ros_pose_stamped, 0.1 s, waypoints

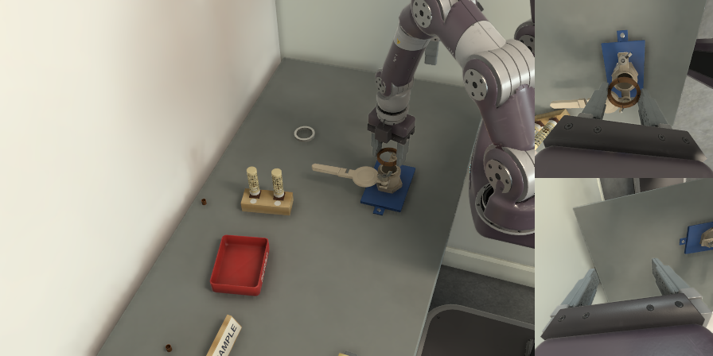R 310 -362 214, 0 0 -100, 0 100 0, 94. L 344 -57 115, 1 -1 -100, -97 25 -2, 53. Base. Camera 96 1052 1215, 32 -62 -72, -92 -37 -9
right_pose: {position: {x: 0.3099, y: -0.3623, z: 0.2145}, orientation: {x: 0.000, y: -1.000, z: -0.001, w: 0.001}}
right_gripper: {position: 0.0940}
left_pose: {position: {x: 0.3443, y: -0.0574, z: 0.1149}, orientation: {x: -0.611, y: 0.791, z: -0.009, w: 0.002}}
left_gripper: {position: 0.0531}
base: {forward: 0.0000, left: 0.0000, turn_left: 0.000}

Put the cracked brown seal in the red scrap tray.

right_pose: {position: {x: 0.3177, y: -0.3580, z: 0.2125}, orientation: {x: 0.000, y: -1.000, z: -0.001, w: 0.001}}
right_gripper: {position: 0.0800}
left_pose: {position: {x: 0.3676, y: -0.0255, z: 0.1435}, orientation: {x: -0.612, y: 0.791, z: 0.000, w: 0.000}}
left_gripper: {position: 0.0326}
base: {forward: -0.0001, left: 0.0000, turn_left: 0.000}
